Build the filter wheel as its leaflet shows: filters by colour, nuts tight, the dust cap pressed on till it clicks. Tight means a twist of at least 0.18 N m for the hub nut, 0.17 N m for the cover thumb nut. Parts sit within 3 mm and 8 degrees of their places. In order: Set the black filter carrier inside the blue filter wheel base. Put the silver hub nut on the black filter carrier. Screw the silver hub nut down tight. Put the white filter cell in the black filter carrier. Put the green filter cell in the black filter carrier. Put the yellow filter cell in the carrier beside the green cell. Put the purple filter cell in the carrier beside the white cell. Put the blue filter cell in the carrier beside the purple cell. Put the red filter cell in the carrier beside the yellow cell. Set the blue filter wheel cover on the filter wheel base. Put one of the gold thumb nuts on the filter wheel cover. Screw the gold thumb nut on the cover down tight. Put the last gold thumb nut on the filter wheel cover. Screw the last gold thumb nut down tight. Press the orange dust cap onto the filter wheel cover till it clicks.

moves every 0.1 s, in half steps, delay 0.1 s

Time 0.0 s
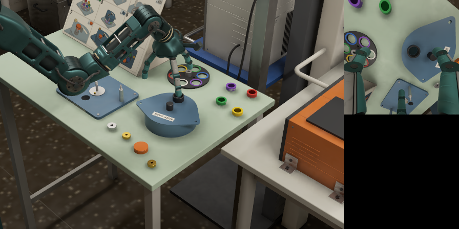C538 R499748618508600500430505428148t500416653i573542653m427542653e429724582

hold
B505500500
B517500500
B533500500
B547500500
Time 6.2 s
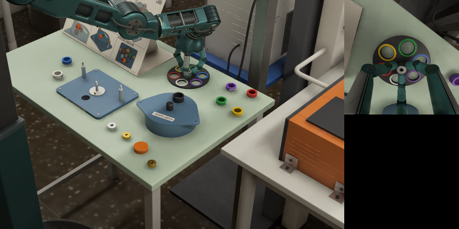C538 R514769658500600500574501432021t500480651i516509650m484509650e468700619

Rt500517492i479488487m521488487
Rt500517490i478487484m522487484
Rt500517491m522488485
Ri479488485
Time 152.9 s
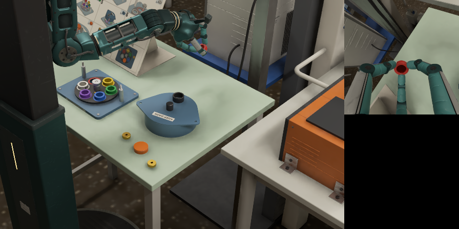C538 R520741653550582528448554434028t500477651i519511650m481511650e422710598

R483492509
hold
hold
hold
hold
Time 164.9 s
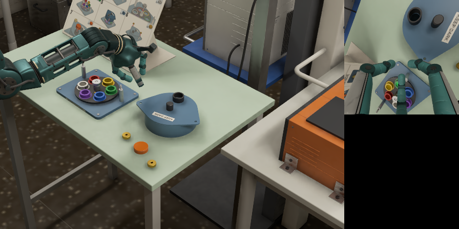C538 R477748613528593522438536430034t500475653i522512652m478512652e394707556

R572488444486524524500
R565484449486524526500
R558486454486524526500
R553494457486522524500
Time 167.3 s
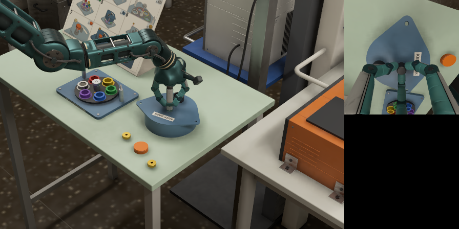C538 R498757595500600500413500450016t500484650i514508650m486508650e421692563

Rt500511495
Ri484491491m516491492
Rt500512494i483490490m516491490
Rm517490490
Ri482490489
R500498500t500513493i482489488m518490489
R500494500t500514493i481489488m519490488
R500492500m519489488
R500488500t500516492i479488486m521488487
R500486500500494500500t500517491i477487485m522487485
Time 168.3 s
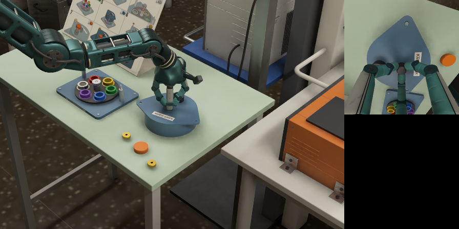C538 R498756595500600500413500450016t500484650i514508650m486508650e421692563

R500490500500466500500
R500494498500436500500
R500494498500418500500
R500494500502414500500
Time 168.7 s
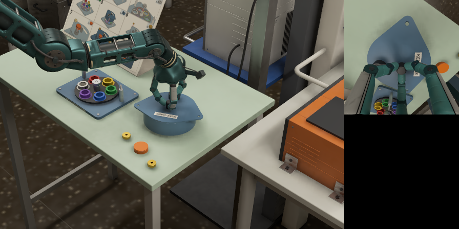C538 R498755595500600499438499422016t500484650i514508650m486508650e425689561

R502496500502414500500
R500498500500422500500
R500500500500450500500
R498506500
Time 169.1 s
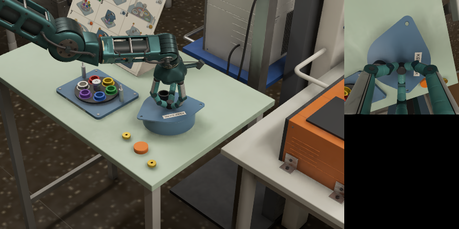C538 R498756595500600500485500401016t500484650i514508650m486508650e434680561

R500508498
R500504498502500500500
hold
hold
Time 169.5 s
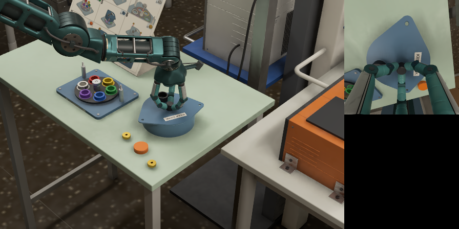C538 R498757595499600501487500401016t500484650i514508650m486508650e436678561

hold
R500500500t500509495i488493493m512493493
Rt500499500i499500500m501500500
Ri501500500m499500500
Rt500499500i501501500m499501500
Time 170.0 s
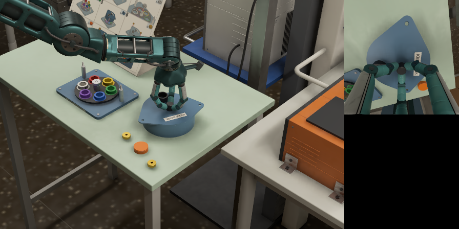C538 R498757595500600501486500401018t500482650i515509651m485509650e436678561

Rt500499500i501501500m499501500
Rt500498500i501501500m499501500
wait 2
Rt500499500i502501500m499501500
R500500500498504500500t500497501i503502501m497502501
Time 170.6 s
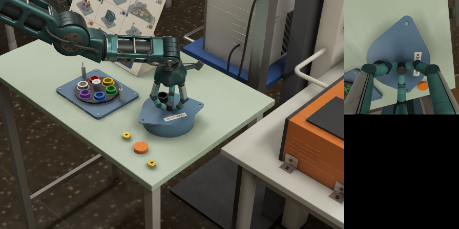C538 R498757595500600500486500401023t500480651i517510651m483510650e436678561

R500500500498530500500t500496501i504502501
R500500500500558500500t500496501i504502501m497502501
R496502499500574500500m498501501
R498500502500576498500t500501501i499500501m500500501
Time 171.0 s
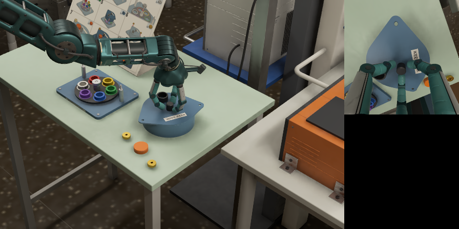C538 R498757595499600500454499411032t500476652i521512652m480512651e428686561

R498500502500576498500t500501500i497498500m502499500
R502500502500572500500t500508497i490494496m510494496
R502500502500546500500t500501500i499499500m501500500
R502500502500518500500t500505499i494497498m506497498
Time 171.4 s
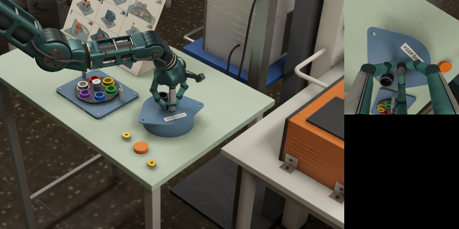C538 R498757595500600500419500442021t500480650i516509650m484509650e423691562

Rt500507497i490494495m510494495
Rt500510495i487493493m513493493
Rt500514493i480489488m520489488
Rt500516491i477487484m523487484
Rt500515492
Rm522487485
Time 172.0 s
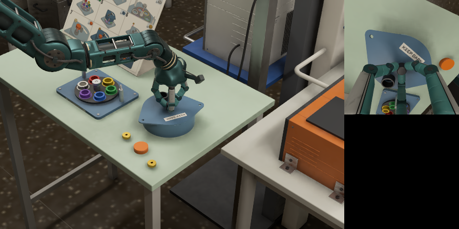C538 R498757595500600500418500443016t500484649i514508650m486508650e422691563

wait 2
R498478500500498500500
R496456501500492500500
R488438510500482498500
R477434519500470500500
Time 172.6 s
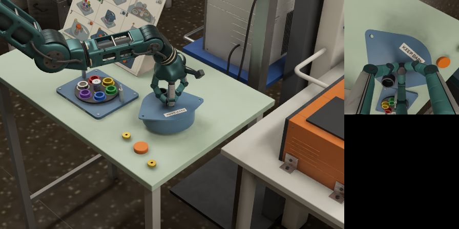C538 R497750596500600500422500438016t500484649i514508650m486508650e421692562

R467440527500462500500
R462450530500460500500
R458462532500460502500
R460466534500460502500
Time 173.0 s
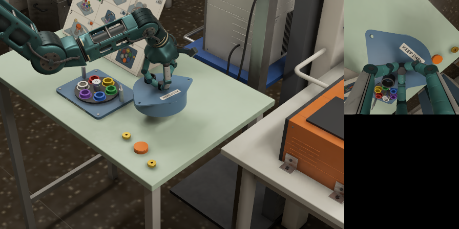C538 R490740602500600500442500419016t500484649i514508650m486508650e419693563

R458472534500460502500
R458474532500462500500
R456478531502462500500
R456480531502460502500
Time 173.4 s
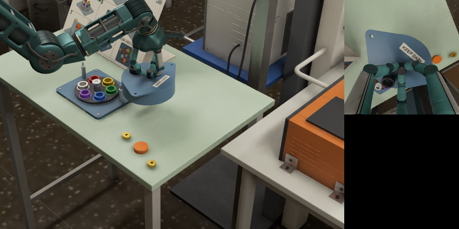C538 R481735609501600500467500406016t500484649i514508650m486508650e417694565

R455484529500460502500
R456488531500460500500
R456492531502462500500
R454494533502462502500
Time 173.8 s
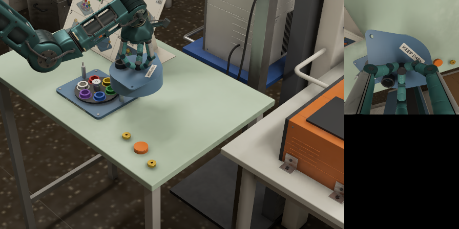C538 R472733616501600500496500400016t500484649i514508650m486508650e415695568

R454498531500462500500
R454500533500460500500
R454500531502460500500
R454500531502460500500
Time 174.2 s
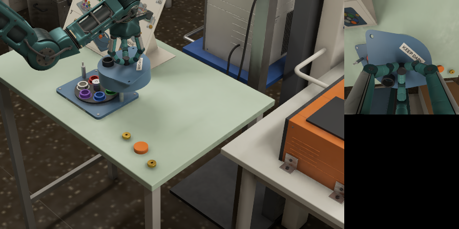C538 R462733622501600501524501403016t500484649i514508650m486508650e413695571

R453500528500462500500
R453500526500462500500i477488485m523488485
R454496524500460500500i477488485m523488485
R454496522500460502500i477488485m523488485
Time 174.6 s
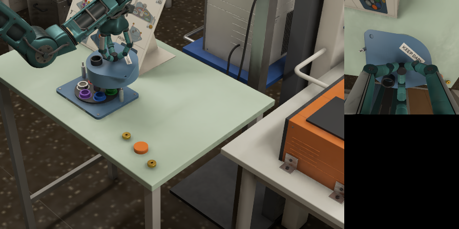C538 R452734628501600501551500414016t500484649i514508650m486508650e410695574

R457494519500462502500i477488485m523488485
R457496517500462502500i477488485m523488485
R460504514498460500500i477488485m523488485
R464516512498462500500i477489485m523488485
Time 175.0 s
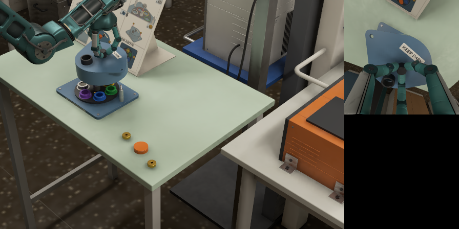C538 R444734632501600501573500432016t500484649i514508650m486508650e408694577

R476532507498470502500i477489485m523488485
R487540503500480502500i477489485m523488485
R496534501500490502500i477489485m523488485
R500522500i477489485m523488485
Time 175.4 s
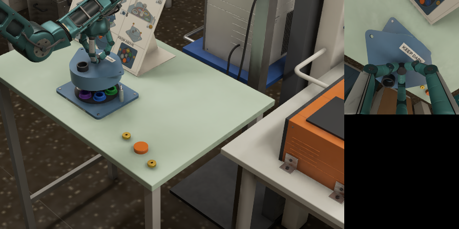C538 R440742633500600500583500444016t500484649i514508650m486508650e407694578

Ri477489485m523488485
Ri477489485m523488484
Ri477489485m524488484
Ri477489485m524488484
Rt500514493i477489485m524488484
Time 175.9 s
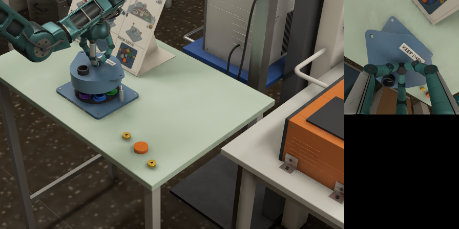C538 R440743633500600500583500444016t500484649i514508650m486508650e407694578

Ri477489485m524488484
R498500498i477489485m524488484
R498512500i477489484m524488484
R500524500498498502500i477489485m524488484
R500532500497498503500i477489485m524488484
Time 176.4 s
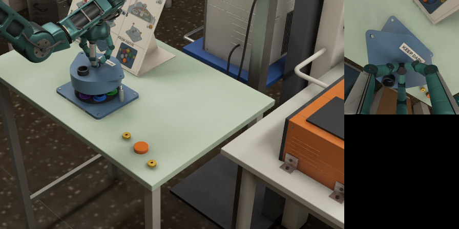C538 R440745633500600500583500444016t500484650i514508650m486508650e407694578

R500532500i477489485m524488484
R500530500i477489485m524489484
R500526498i477489485m524489484
R498520498i477489485m524489484
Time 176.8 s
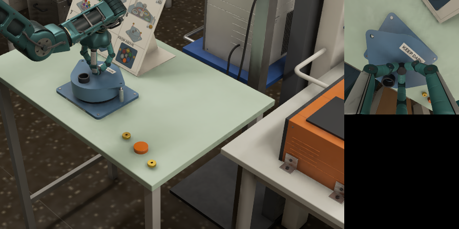C538 R440752633498600498583501445016t500484650i514508650m486508650e408694579

R498512500i477489485m524489484
R500504500i477489485m524489484
Ri477489485m524489484
Ri477489485m524489484
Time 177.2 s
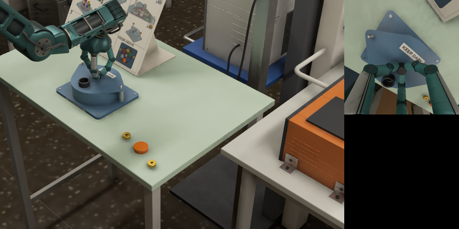C538 R440755633498600499583501445016t500484650i514508650m486508650e408694579

Ri477489485m524489484
Ri477489485m524489484
Ri477489485m524489484
R500500500t500511495i482492490m519491489
Rt500504498i494497497m507497497
R498500498t500499500i501500500m499500500
Rt500499500
Rt500498500i501501500m499501500
hold
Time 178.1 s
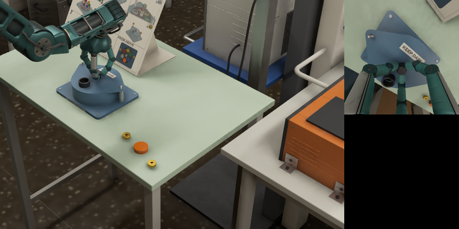C538 R440755633498600499583501445020t500482650i516509650m484509650e408694579

R500498498
R500480498
R500460498503500497500t500498500i501500499m498501500
R503454488508504490500i501501499
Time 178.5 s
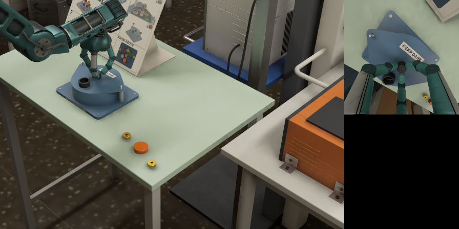C538 R440751633499600499583500445022t500481650i517510650m483510650e407695578

R509460471516508485500t500497501i503502501m497502501
R515478452521510478500t500496501i505503502m496502501
R522496437524512475500t500495502m496502501
R527510426525514473500i503502501m496502501
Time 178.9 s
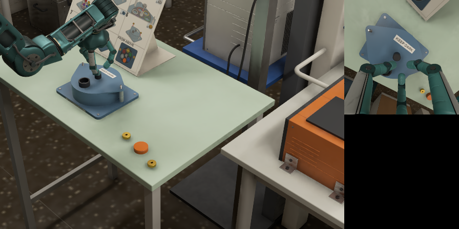C538 R444746624514598513579497439031t500476651i521512651m480512651e399703566

R532516421524514475500i502501501
R538522414519516478500t500499501
R544526405512520482500i501501501
R547530402503522495500t500499500
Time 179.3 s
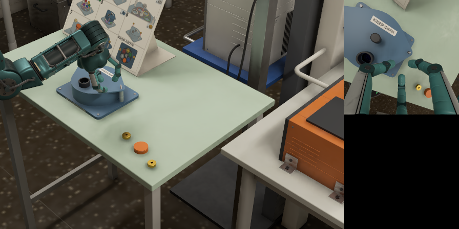C538 R452750606531592524571494429036t500474653i523513652m477513652e388709552

R546532404494520509500
R546528412487518520500
R543520419484516527500
R539514429480516532500
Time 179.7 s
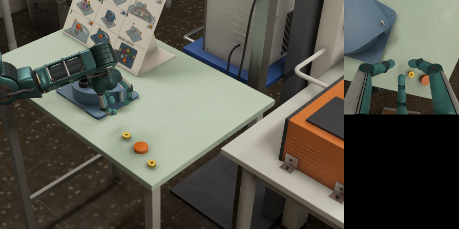C538 R461755587523596514561497421037t500473652i523513653m477513652e395707550

R534514438480514532500
R527522453484512527500
R517530469489508522500
R508530483493506515500
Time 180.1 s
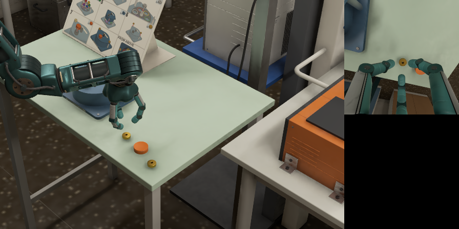C538 R466760577503600502555500416037t500473652i523513653m477513652e409702550

R503520495
R500510500498500502500
hold
hold
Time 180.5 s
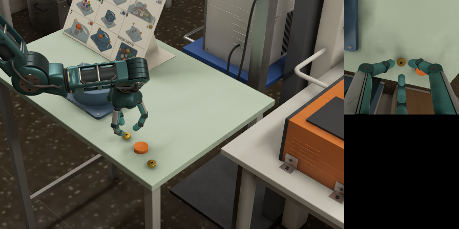C538 R466763576500600500554500416037t500473652i523513653m477513652e411701550

hold
R500512502
R498526502
R498532502
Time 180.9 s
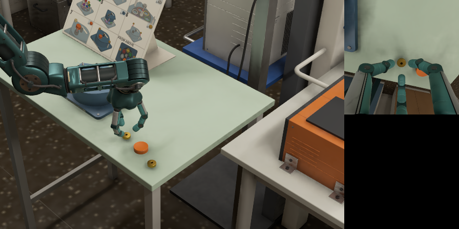C538 R466766576500600500554500416037t500473652i523513653m477513652e411701550

R500530500t500502500i498499500m501499501
R502522500i496498499m502499500
R500514500t500507498i490494496m509495497
Rt500501499i498499499m502499499
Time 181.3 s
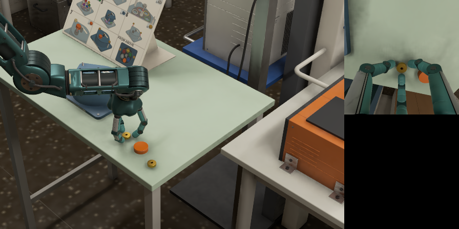C538 R466770576500600500554500416030t500476652i519511652m480512652e412700551

Rt500505498i494497497m507496497
Rt500500501i501501502m499501502
Rt500504502i499500502m501499502
Rt500501502i504502502m496502502
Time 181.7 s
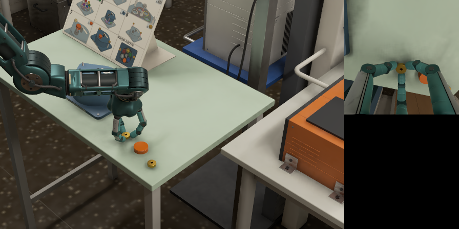C538 R466771576500600500554500416024t500479652i517510652m482510652e412700551

Rt500504501
Rt500504498i494497498m506496498
Rt500513494i482490492m518490492
Rt500519489i474485484m527485484
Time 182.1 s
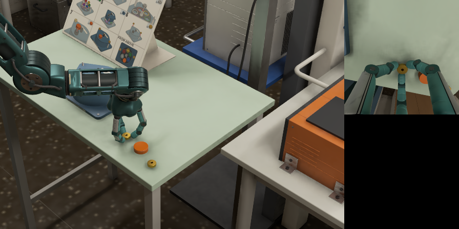C538 R466771576500600500554500416020t500483652i516509652m483510652e412700550

Ri475486484m525485484
Rt500516491i477487485m523487485
Rt500515492i478487486m522487486
hold
Ri479487487m521487487
hold
R500496500
R500480500500500498500
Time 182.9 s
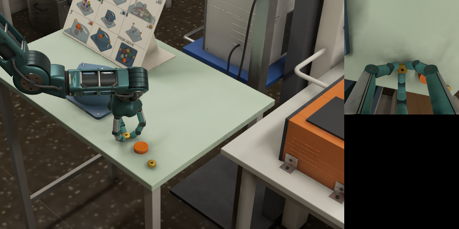C538 R466771576500600500554500416018t500484651i516509652m484509652e412700550

R497462503503498495500t500514493i479488487
R488454516507492487500
R478454532511486480500
R469464548514482476500m521487487
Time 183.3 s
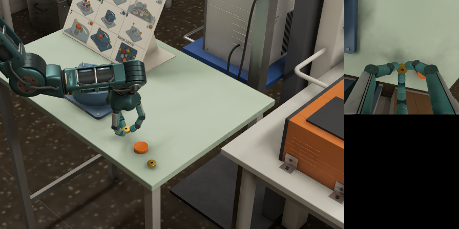C538 R465763578506600504557499418018t500484651i516509651m484509652e404704550

R462474561514482472500m521487487
R456480570514480472500i480487487m520487487
R454478576514478472500m520487487
R453470580514476474500
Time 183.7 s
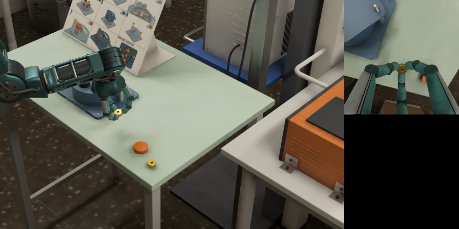C538 R457757592524596516567495426018t500484651i516509651m484509652e391708550

R448462585514474476500
R447458589510474484500
R449460589504474491500
R451466591496474499500
